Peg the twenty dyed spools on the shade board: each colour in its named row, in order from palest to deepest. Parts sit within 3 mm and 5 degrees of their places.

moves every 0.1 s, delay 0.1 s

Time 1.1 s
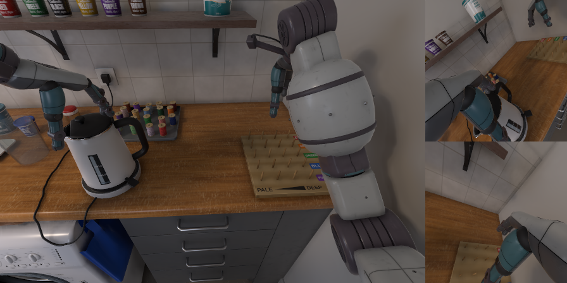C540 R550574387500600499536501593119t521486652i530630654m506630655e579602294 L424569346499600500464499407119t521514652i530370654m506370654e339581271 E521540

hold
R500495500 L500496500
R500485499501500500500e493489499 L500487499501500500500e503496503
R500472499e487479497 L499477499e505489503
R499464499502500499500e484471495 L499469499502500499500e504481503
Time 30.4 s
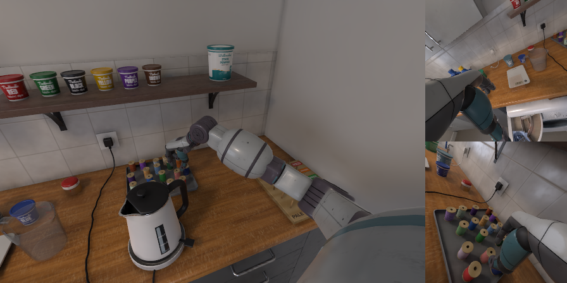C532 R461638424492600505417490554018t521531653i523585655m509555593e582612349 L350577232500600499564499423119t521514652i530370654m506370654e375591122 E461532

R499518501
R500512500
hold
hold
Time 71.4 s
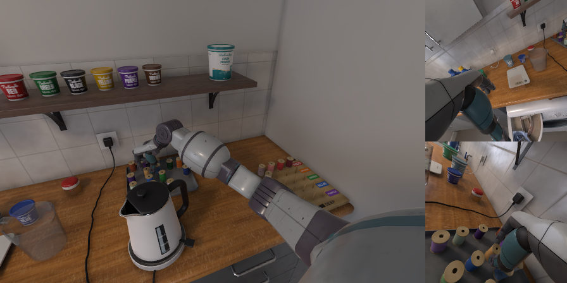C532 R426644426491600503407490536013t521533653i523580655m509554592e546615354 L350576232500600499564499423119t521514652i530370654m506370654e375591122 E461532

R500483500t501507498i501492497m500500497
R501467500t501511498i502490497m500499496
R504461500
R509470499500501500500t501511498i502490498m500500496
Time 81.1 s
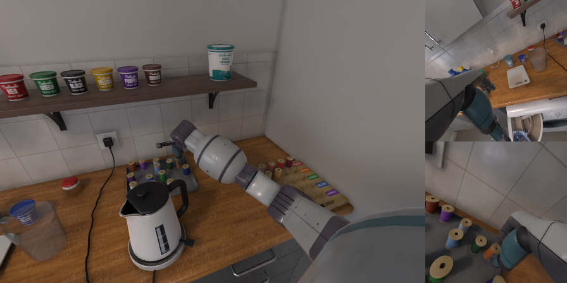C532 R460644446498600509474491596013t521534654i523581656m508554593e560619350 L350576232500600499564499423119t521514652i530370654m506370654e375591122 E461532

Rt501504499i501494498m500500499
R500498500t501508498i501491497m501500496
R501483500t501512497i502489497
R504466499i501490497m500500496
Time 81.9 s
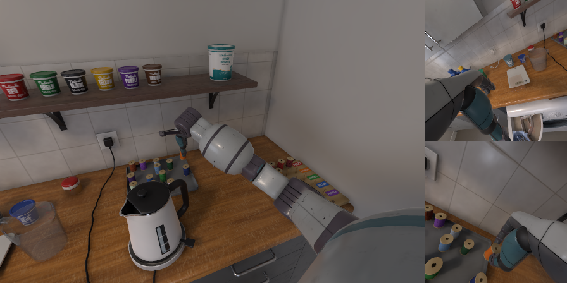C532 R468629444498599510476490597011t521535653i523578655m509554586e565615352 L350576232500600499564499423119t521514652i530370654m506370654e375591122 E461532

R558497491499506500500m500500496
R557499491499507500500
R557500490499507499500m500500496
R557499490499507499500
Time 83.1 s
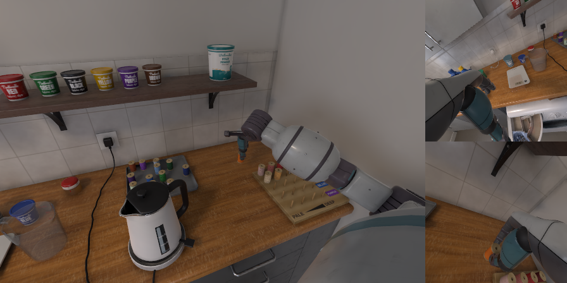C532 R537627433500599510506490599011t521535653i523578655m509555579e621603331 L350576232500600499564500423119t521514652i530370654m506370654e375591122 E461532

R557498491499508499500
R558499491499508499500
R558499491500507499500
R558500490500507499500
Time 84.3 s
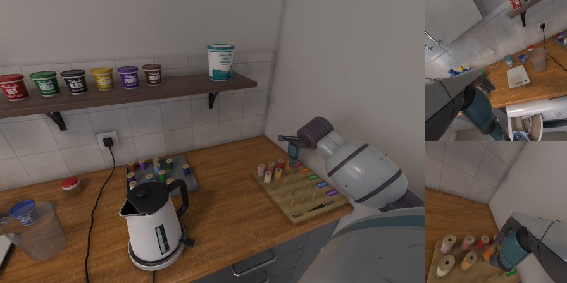C532 R586629424502600509525490596011t521535653i523578655m509555579e638611299 L350576232500600499564499423119t521514652i530370654m506370654e375591122 E461532

hold
R501500501499500500500
R501501502497500501500
R501501502496500501500
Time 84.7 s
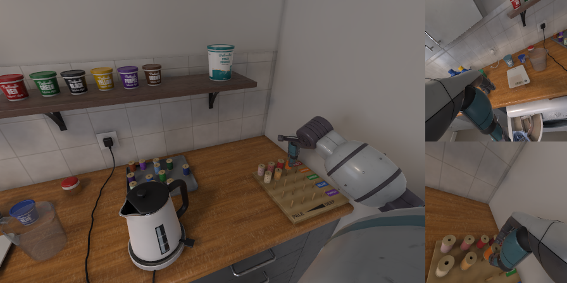C532 R586629425502600509525491596012t522535653i523578655m509556578e637611300 L350576232500600499564499423119t521514652i530370654m506370654e375591122 E461532

R500502502
R500503501
R500506500
R501506499
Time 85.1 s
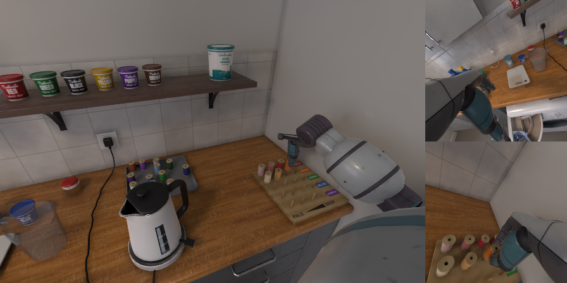C532 R587631425502600505525494597012t522535653i523578655m509556578e637610301 L350576232500600499564499423119t521514652i530370654m506370654e375591122 E461532

hold
hold
hold
hold
R499510500t501506499i501495499
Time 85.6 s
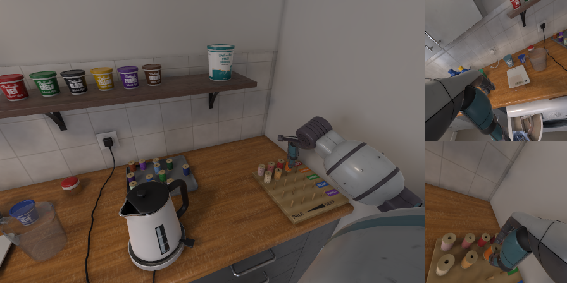C532 R587632425502600506525494597012t522535653i523578655m509556578e637611301 L350576232500600499564499423119t521514652i530370654m506370654e375591122 E461532

R499520500t499500500i500499500
R500525500t500499500i500501500
R500521500
R500512500t501499500i500501500
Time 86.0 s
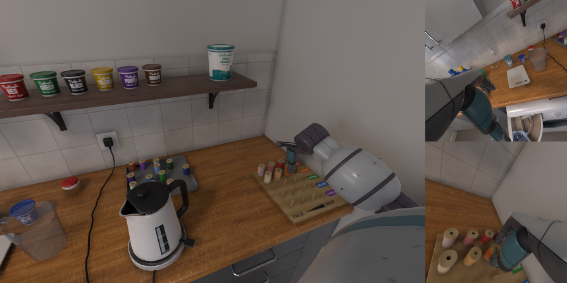C532 R587639425502600505525494597014t521533654i523580655m509556578e636613299 L350576232500600499564499423119t521514652i530370654m506370654e375591122 E461532

R500504500i500501500
Rt500495500i499505500m500500501
Rt500496500i499505500m500500502
Rt499498500m500498509
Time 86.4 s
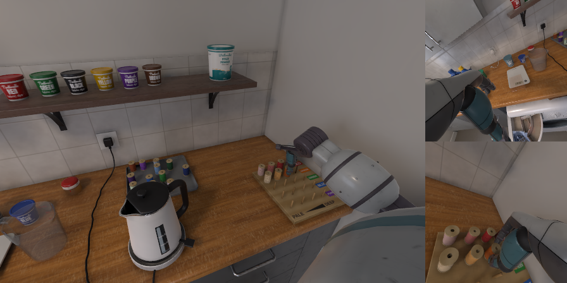C532 R587641425502600506525494597018t522531654i523583655m509556579e636614299 L350576232500600499564499423119t521514652i530370654m506370654e375591122 E461532

R500499500t500501500m500498510
R499486500m500499506e503493504
R496472500m500500503e504488509
R482468501500498500500m500500503e501486517
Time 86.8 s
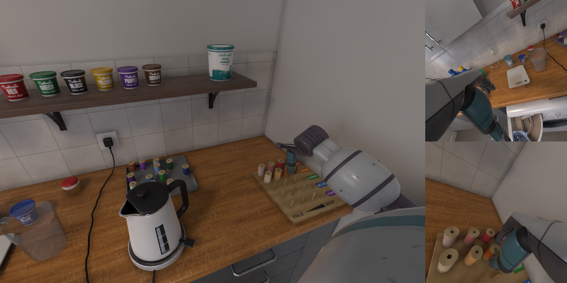C532 R586638425502600506525494597019t522530654i522586655m509554588e636613299 L350576232500600499564499423119t521514652i530370654m506370654e375591122 E461532

R465478502500496500500e497488523
R450489504500493500500m500500503e494488527
R443497505500492500500m500500503
R441499505500490500500
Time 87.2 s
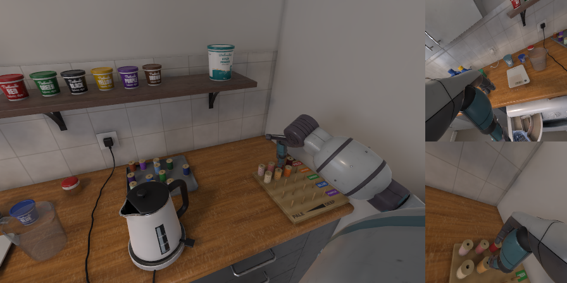C532 R572630426501600506519494598019t522531654i522586655m509554591e636608307 L350576232500600499564499423119t521514652i530370654m506370654e375591122 E461532

R442501504500489500500
R441501504500488501500
R441501504500487502500
R440501504501486502500
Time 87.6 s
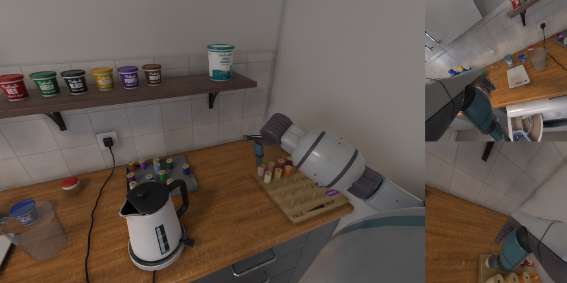C532 R548630428501600506504494600019t522531654i522586655m509554593e630603320 L350576232500600499564499423119t521514652i530370654m506370654e375591122 E461532

R441501504501485501500
R440501504501485501500
R440501505500485502500
R440501504500484502500
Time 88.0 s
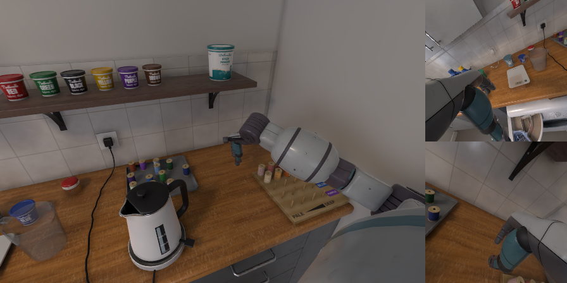C532 R524630429500600507484493599019t522531654i522586655m509554593e621602331 L350576232500600499564499423119t521514652i530370654m506370654e375591122 E461532

R440501505501484502500
R440501504501483502500
R439501504501483502500
R440500505501484501500
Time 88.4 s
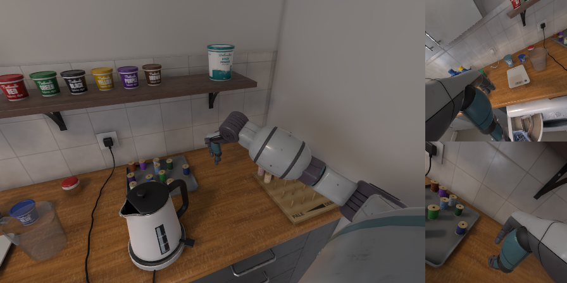C532 R500631431497600506463493592019t522531654i522586655m509554593e606607340 L350576232500600499564499423119t521514652i530370654m506370654e375591122 E461532

R440501505500484501500
R440501505500484501500
R440501505501484502500
R439501504501484502500
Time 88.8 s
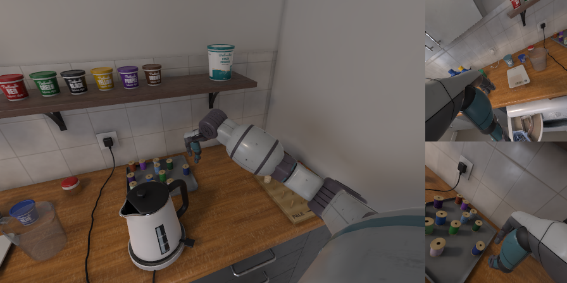C532 R476631433496600506443493582019t522531654i522586655m509554593e588611348 L350576232500600499564499423119t521514652i530370654m506370654e375591122 E461532

R440501504501485501500
R439501504501485501500
R439501505501486501500
R440501505501486501500
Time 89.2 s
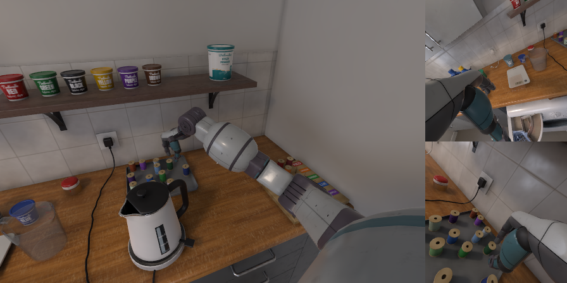C532 R452632435494600505427492568019t522531654i522586655m509554593e568612353 L350576232500600499564499423119t521514652i530370654m506370654e375591122 E461532

R440500504501487501500
R440501504501488502500
R439501504501489501500
R441502504501491501500
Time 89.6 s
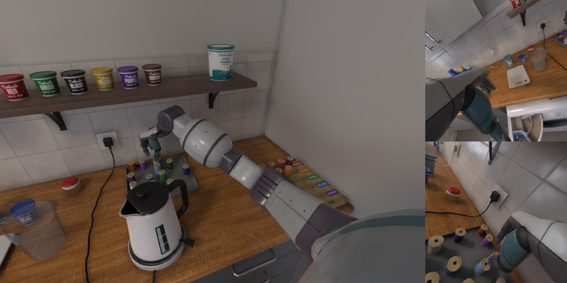C532 R428632437492600504416491554019t522531654i522586655m509554593e546610357 L350576232500600499564499423119t521514652i530370654m506370654e375591122 E461532

R443504504501492501500
R455509503501494501500
R468513502501496501500
R485510501
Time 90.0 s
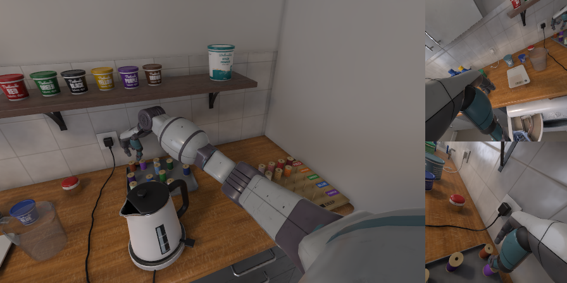C532 R408634438492600503411491545019t522531654i522586655m509554593e526605358 L350576232500600499564499423119t521514652i530370654m506370654e375591122 E461532

R495505500
hold
hold
hold
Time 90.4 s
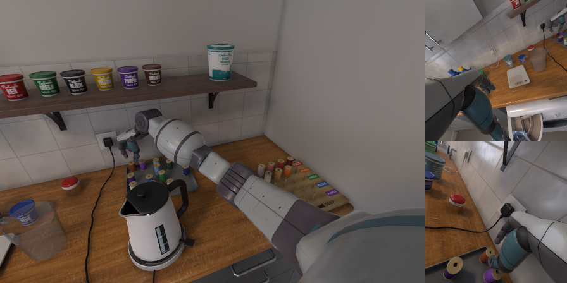C532 R405636438491600504411490545019t522531654i522586655m509554593e521604357 L350576232500600499564499423119t521514652i530370654m506370654e375591122 E461532

hold
hold
R500501501
hold
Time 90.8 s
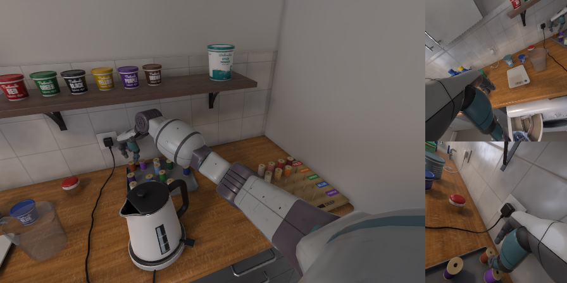C532 R405636438491599504411490545019t522531654i522586655m509554593e522604357 L350576232500600499564499423119t521514652i530370654m506370654e375591122 E461532

R499500500
hold
hold
hold
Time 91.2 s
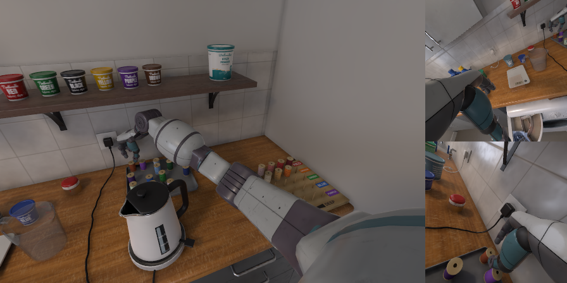C532 R405636438491599504411490545019t522531654i522586655m509554593e521604357 L350576232500600499564499423119t521514652i530370654m506370654e375591122 E461532

R499509501
R498517501
R499522500
R500518501
R500510500
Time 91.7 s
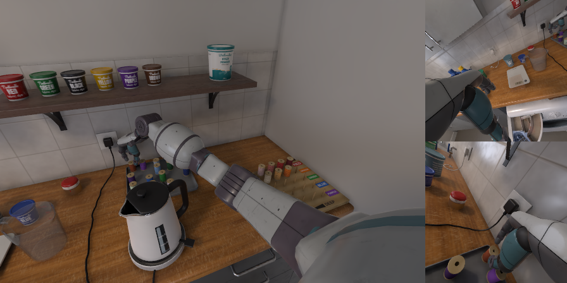C532 R405643438491600504411490545019t522531654i522586655m509554593e520606356 L350576232500600499564499423119t521514652i530370654m506370654e375591122 E461532

R500503500
hold
R500500500
hold
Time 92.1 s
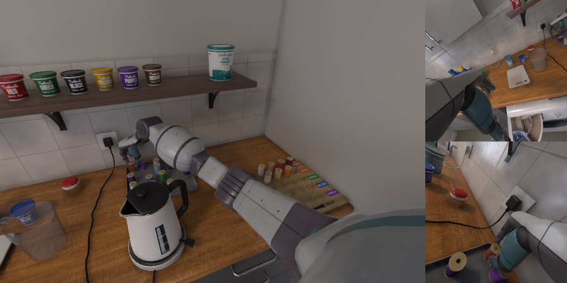C532 R405644439491599504411490545019t522531654i522586655m509554593e520607356 L350576232500600499564499423119t521514652i530370654m506370654e375591122 E461532

Rt500504500i501494500
R500500499t500506500i501493500
Ri501492500
Rt500505500i501493500
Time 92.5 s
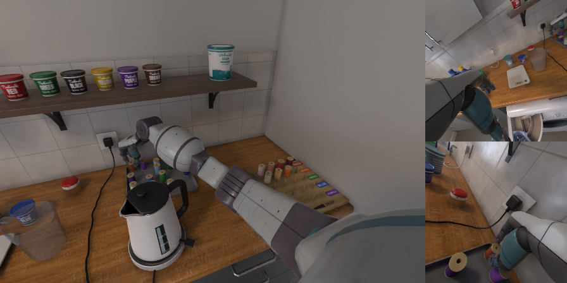C532 R405644438491599504411490545013t522534654i523581656m509554593e520607356 L350576232500600499564499423119t521514652i530370654m506370654e375591122 E461532

Rt500503499i501494499m500500499
Rt500508498i501491497m500500497
R500491500t501512497i502488496m500499496
R500473500t501512497i502490497m500500496
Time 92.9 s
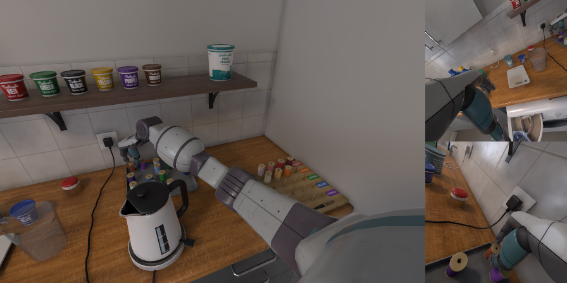C532 R405644438491600504411490545011t522534654i523578655m509554590e521607356 L350576232500600499564499423119t521514652i530370654m506370654e375591122 E461532

R502460500500501500500t501514497i502488497m500500496
R506462500m500500496
R518474499499502500500t501513497m500500496
R533483499499503500500
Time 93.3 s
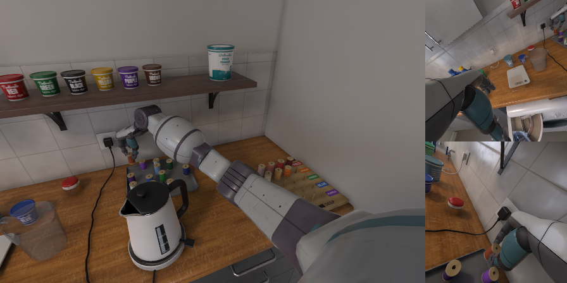C532 R406631438491600504412490546010t522535654i524579655m509554586e522603358 L350576232500600499564499423119t521514652i530370654m506370654e375591122 E461532

R548492498500505500500t501512497m500500496e548509503
R557498497500507500500
R561499497499508500500m500500496
R561499497499509500500
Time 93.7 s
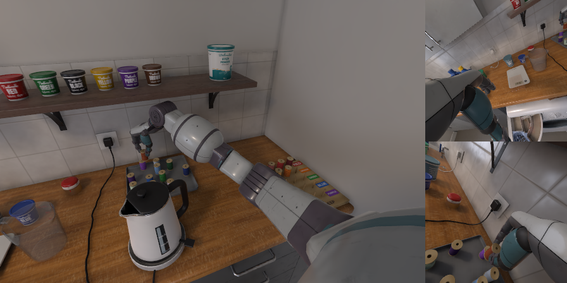C532 R425627437491599506416490553010t522535654i524579655m509554582e538606359 L350576232500600499564499423119t521514652i530370654m506370654e375591122 E461532

R559499497499510500500
R559500497499511499500m500502498
R560501497499511499500
R561500497499511499500
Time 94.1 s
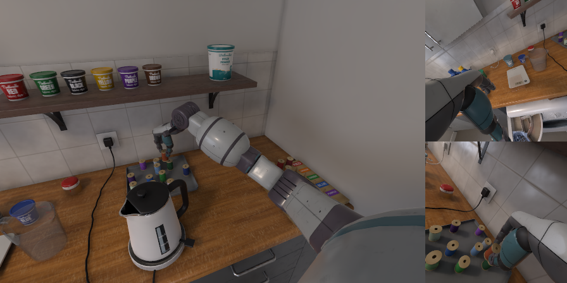C532 R449626436492599507424490564011t522535654i524579655m509555579e561610356 L350576232500600499564500423119t521514652i530370654m506370654e375591122 E461532

R561500497499512500500
R560499498499513500500
R560500497499513499500
R559499497499513499500
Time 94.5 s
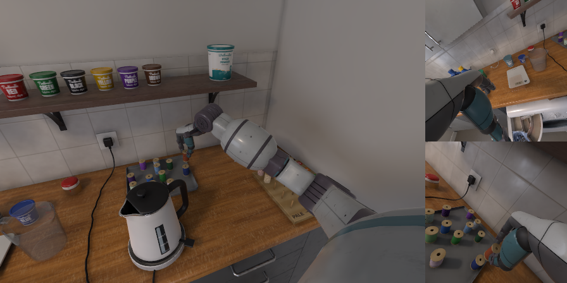C532 R473626435493599507436490576012t522535654i524579655m509556578e582610351 L350576232500600499564500423119t521514652i530370654m506370654e375591122 E461532

R559500497500513499500
R559500498500514500500
R560500497499514500500
R560499497499514499500
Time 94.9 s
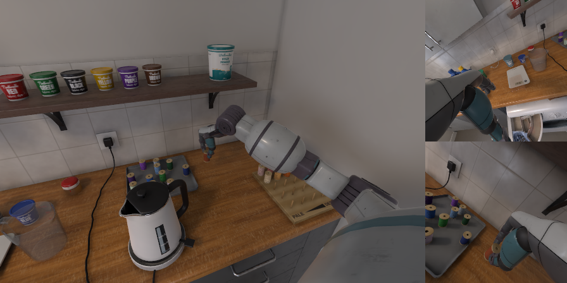C532 R498626434494599509452489587012t522535654i524579655m509556578e602605344 L350576232500600499564500423119t521514652i530370654m506370654e375591122 E461532

R559499497499514499500e544476481
R559499498499514499500e542476479
R559499498500513499500e532493475
R559499498500513499500e522511470
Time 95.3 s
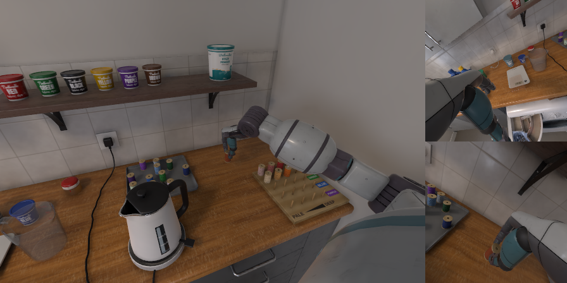C532 R522625433496600509469490595012t522535654i524579655m509556578e620597335 L350576232500600499564500423119t521514652i530370654m506370654e375591122 E461532

R560501497499513499500e518516469
R560498498499513499500
R560500497499513499500
R560500498500512499500
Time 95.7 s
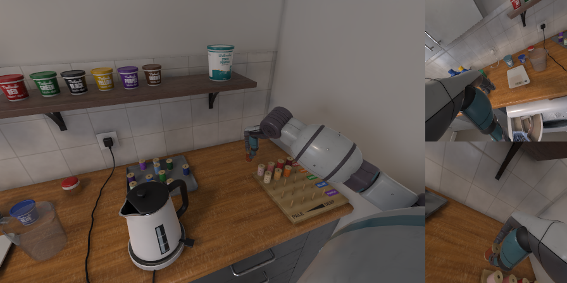C532 R546625432497600509486490599012t522535654i524579655m509556578e629601323 L350577232500600499564500423119t521514652i530370654m506370654e375591122 E461532

R560500498500511498500
R560500498500511498500
R560500498499511499500
R560500498499510499500
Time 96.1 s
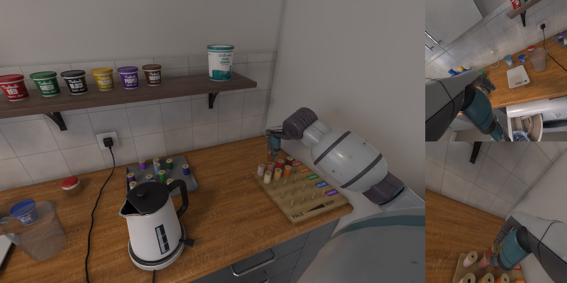C532 R570624431499599510502490599012t522535654i524579655m509556578e634607311 L350577232500600499564500423119t521514652i530370654m506370654e375591122 E461532

R559501498500509499500
R557505497500507499500e508507477
R547510498500506499500
R530516499
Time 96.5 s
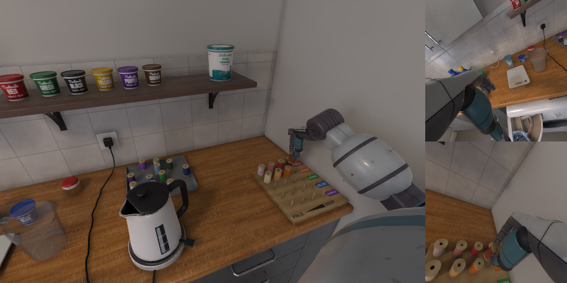C532 R593625430500600510513490599012t522535654i524579655m509556578e637610301 L350576232500600499564499423119t521514652i530370654m506370654e375591122 E461532

R514515500500502499500
hold
hold
hold
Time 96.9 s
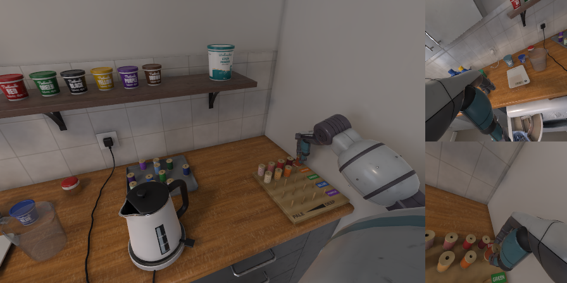C532 R599629429501600510515490598012t522535654i524579655m509556578e638612297 L350576232500600499564499423119t521514652i530370654m506370654e375591121 E461532

hold
hold
R500501500
hold
R500501500
